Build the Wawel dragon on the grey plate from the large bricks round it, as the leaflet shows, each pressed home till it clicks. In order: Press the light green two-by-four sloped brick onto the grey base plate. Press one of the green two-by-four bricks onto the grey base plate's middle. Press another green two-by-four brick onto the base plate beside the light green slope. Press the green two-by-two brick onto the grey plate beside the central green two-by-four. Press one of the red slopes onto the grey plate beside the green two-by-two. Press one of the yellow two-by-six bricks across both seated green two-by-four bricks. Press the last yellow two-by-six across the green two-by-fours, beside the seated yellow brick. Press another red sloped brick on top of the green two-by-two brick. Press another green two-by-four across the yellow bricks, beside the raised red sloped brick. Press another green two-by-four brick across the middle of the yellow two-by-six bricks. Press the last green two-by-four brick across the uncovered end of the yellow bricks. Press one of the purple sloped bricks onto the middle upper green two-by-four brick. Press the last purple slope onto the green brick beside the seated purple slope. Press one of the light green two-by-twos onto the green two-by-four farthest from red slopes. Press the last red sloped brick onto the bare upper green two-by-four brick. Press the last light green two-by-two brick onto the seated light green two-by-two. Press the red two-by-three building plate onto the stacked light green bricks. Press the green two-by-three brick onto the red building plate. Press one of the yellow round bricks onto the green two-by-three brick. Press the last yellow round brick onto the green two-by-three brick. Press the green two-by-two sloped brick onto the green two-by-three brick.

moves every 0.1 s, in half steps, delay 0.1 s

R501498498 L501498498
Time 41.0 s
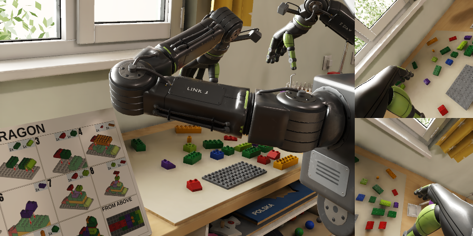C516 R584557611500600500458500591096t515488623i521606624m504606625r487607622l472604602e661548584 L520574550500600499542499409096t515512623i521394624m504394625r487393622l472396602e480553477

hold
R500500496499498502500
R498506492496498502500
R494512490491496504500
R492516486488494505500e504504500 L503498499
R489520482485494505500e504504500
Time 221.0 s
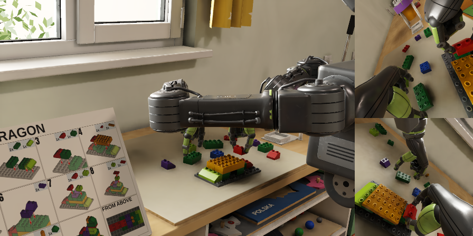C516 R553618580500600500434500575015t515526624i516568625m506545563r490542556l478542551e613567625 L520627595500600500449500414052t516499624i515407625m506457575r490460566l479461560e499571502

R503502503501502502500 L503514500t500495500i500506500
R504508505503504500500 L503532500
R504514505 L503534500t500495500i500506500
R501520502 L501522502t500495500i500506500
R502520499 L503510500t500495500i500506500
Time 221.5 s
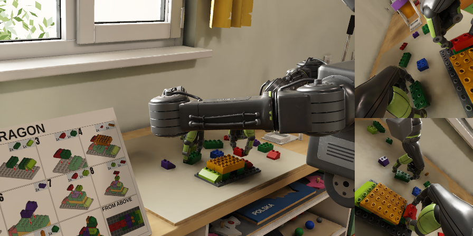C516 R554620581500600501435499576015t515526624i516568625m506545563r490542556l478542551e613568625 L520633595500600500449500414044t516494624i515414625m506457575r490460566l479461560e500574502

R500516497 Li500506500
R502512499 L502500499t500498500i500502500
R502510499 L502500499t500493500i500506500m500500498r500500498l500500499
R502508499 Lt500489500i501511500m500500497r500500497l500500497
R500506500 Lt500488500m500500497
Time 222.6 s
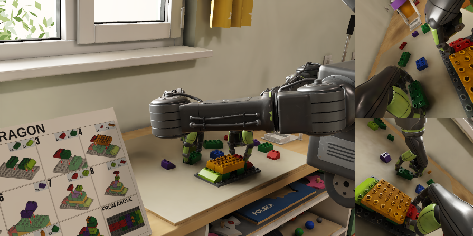C516 R553625581500600501435499576015t515526624i516567625m506545563r490542556l478542551e613572624 L520634595500600500449500414039t515491624i515417625m506456568r490460560l479460554e500574502

Lm500500497r500499497l500499498
hold
Rt501508498i500493498
R503500500t500503500i500498500 Lm500499498r500499499l500499499
R503498500t500499500i500501500
R503488500t500497500i500503500
R503476500t500495500i500505500
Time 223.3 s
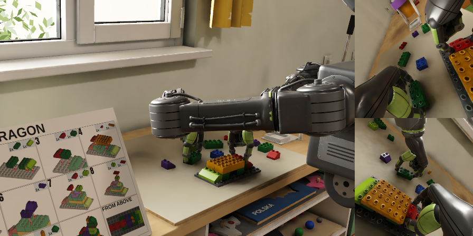C516 R553625581500600501435499576017t515525624i516568625m506545563r490543556l478542551e613572624 L520634595500600500449500414039t515491624i515417625m506455563r490458556l478459551e500575502

R503466497495500497500t500491500i500508500m500499505r500499502l500499504
R505464493489500491500t500494500m500498507r500498506l500499503
R518472482483498486500m500498507r500498506l501498506e504480505
R531482468480496483500m500500506r500500502l500499503e504490505
R526496475485498489500m500501504r500500502l500500503
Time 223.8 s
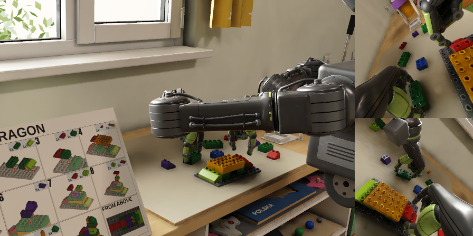C516 R555618579506600494435509575028t515517624i516577625m506543570r490541561l478540555e614568625 L520634595500600500449500414040t515491624i515417625m506455563r490458556l478458551e500574502

R512508490r500500502l500500502
R502512499
R500512500m500500501r500500502
R502516499r500500502l501500501
R502520499
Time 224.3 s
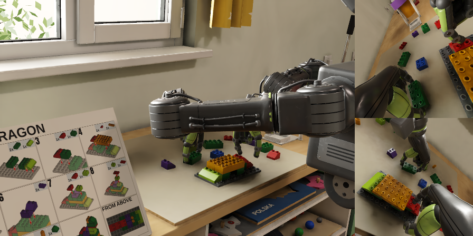C516 R558620575511599487435517574029t515516624i516577625m506544574r490541564l478539558e614570625 L520634595500600500449500414039t516491624i515417625m506455563r490458556l478458551e500575502

R504526499i500501500
R504530499r500500501
R506528498i500505501
R506524495i500507502
R508512493496498493500i500509502
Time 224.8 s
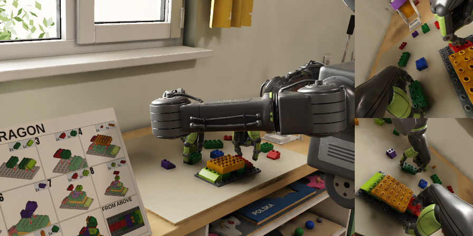C516 R558622576508599489435513575026t515516624i515572623m506544574r490540566l479539559e615571625 L520634595500600500449500414040t516491624i515417625m506455563r490458556l478458551e500575502

R508498493i500510503
R506484495i500509502
R503474497i500507501
R502478499
Ri500497499
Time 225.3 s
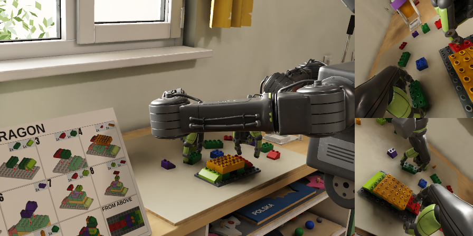C516 R559619575511599488435516574031t515516624i515582626m506544574r490540566l479539559e614570625 L520634595500600500449500414040t516491624i515417625m506455563r490458556l478458551e500575502

Ri500495499
hold
R501496502500498500500t500493500i500505500
R498490513498492501500t500484500i500515500
R492486528500484503500
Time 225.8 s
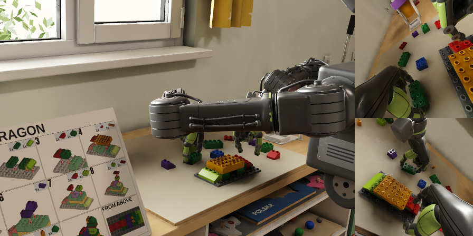C516 R559618575512599488434517573031t515515624i515579625m506544574r490540566l479539559e614569625 L520634595500600500449500414039t516491624i515417625m506455563r490458556l478458551e500575502

R484490548500472506500
R476498568498460507500e569490531
R469506590499448508500e583496532
R464510602501440510500e584504528 L503498500
R463514608502438511500e572506520 L504486499500498500500
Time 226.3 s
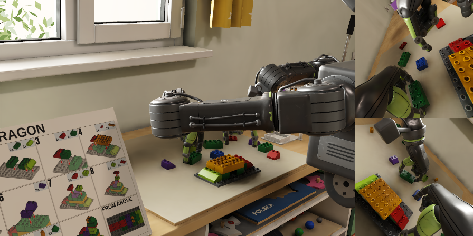C516 R553617590511599490415514550053t515500624i515593625m506544574r490540566l479539559e628567632 L520634595500600500449500414039t516491624i515417625m506455563r490458556l478458551e500574502

R463514608502438511500 L506474495500494500500
R464516602502440511500 L515462490500482500500
R467518594503444513500 L526458481500468500500
R474516577505454512500 L538460473500456500500
R478516561505462509500 L544462468500448500500
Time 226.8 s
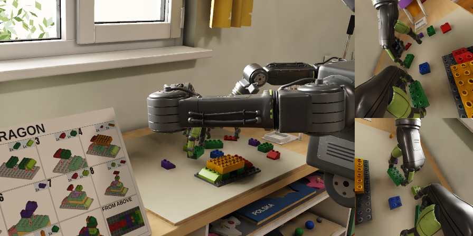C516 R543621618505600497400505498053t515500624i515593625m506544574r490540566l479540559e639570634 L523627593500600500460500408040t516491624i515417625m506455563r490458556l478458551e498570499

R482514544504472507500 L549464465500442500500
R491514529502482506500 L551466464499438498500
R494510518503488503500 L555468463500434497500
L560470462502428499500
R501500502500498500500 L558474460500428500500
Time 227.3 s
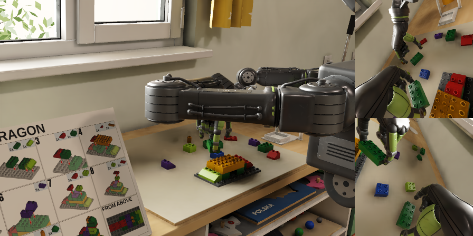C516 R538625630500600500403500474053t515500624i515593625m506544574r490540566l479540559e636574633 L537618583500600500519500402040t516491624i515417625m506455563r490458556l478458551e498564498

R502498499 L554480464500434500500
L548488470500444500500
L536502477500458500500
L523512483499470498500
L512518490
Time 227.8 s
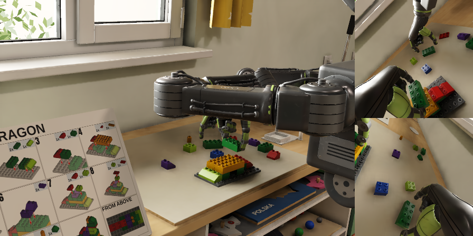C516 R538625630500600500403500474053t515500624i515593625m506544574r490540566l479540559e636574633 L548615576499600501562501422040t516491624i515417625m506455563r490458556l478458551e502565510

R500498497 L505518496
L502514499
L500508497
hold
hold
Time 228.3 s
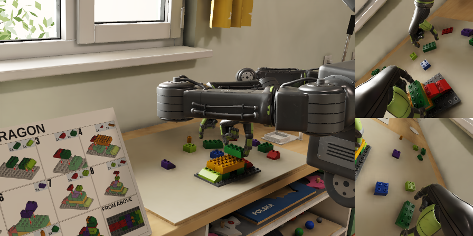C516 R538625630500600500403500474053t515500624i515593625m506544574r490540566l479540559e636574633 L550619575500600500567500426040t516491624i515417625m506455563r490458556l478458551e503568513

R500514497t500503500i500497500 L497500503498500501500
R499528496t500506500i500494500 L491502505
R499530496t500506500i500494500 L493506504
R499520498t500506500i500494500 L497508500501502502500
R500510497t500505500i500494500 L502508499
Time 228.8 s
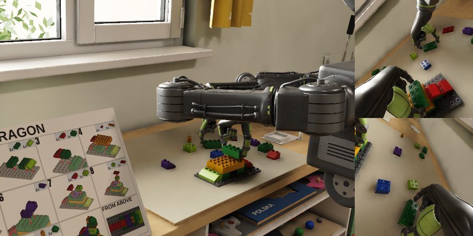C516 R538630630500600500403500474046t515505624i515588625m506544574r490540566l479540559e636577632 L548620575500600499567500426040t516491624i515417625m506455563r490458556l478458551e503568512

R500502497t500505500i500494500 L502506499
R502500499t500501500i500499500 L502504499
Rt500505500i500495500m500500499r500500499 L500504497
Rt501510500i501491500m500500497r500500497l500500498 L500506497
Rt501512500i501488500 L500508497
